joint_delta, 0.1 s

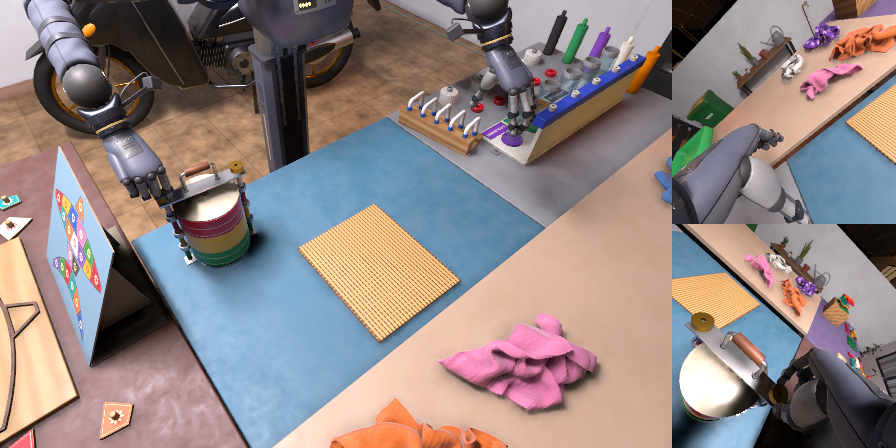R joints 71 109 -85 109 100 -40 -13, 389 -535 227, -1 0 -100, 99 15 -1, 12, tips 10 27 125, 20 64 125, 7 45 69, -10 42 62, -22 41 55. L joints 68 29 -56 95 41 -91 50, 630 126 293, 0 0 -100, -100 0 0, 96, tips 15 12 123, 21 -106 124, 4 -106 125, -13 -107 122, -28 -104 102. Torso joints 718. Base. Camera 1056 -576 818, -53 37 -76, 56 83 1

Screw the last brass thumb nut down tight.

R500501501502498499503488t509516495i497486495m500500499r500500500l500500500 L500501500501500500500500 B500500500
